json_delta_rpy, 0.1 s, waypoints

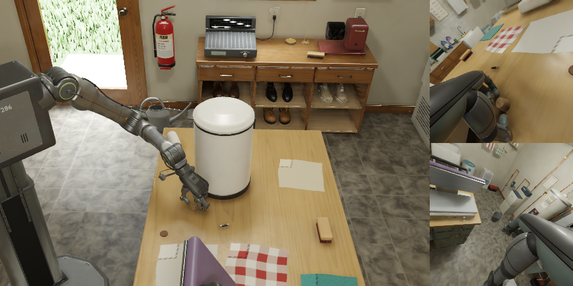R 689 -495 1487, 0 0 -100, 100 0 0, 114, tips 18 -13 147, 25 124 148, 5 125 149, -15 125 145, -33 123 122. L 500 537 917, -4 -1 -100, -97 -26 4, 29, tips 19 -24 128, 20 -88 129, 7 -52 88, -12 -48 78, -26 -47 71. Camera 1510 -324 2253, -57 55 -60, 69 72 1

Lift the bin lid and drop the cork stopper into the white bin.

{"right": {"position": {"x": -1.0, "y": 0.0, "z": 0.4}, "rotation": {"roll": 0.0, "pitch": -0.1, "yaw": -0.1}}, "left": {"position": {"x": -0.4, "y": 0.0, "z": -15.3}, "rotation": {"roll": 0.0, "pitch": -0.2, "yaw": 0.0}, "thumb": {"thumb_x": 0.6, "thumb_y": 0.2, "thumb_z": -0.5}, "index": {"index_x": -0.1, "index_y": -0.1, "index_z": 0.1}, "middle": {"middle_x": 0.0, "middle_y": 0.0, "middle_z": 0.3}, "ring": {"ring_x": 0.0, "ring_y": -0.1, "ring_z": -0.5}, "little": {"little_x": 0.5, "little_y": -0.3, "little_z": 0.3}}}
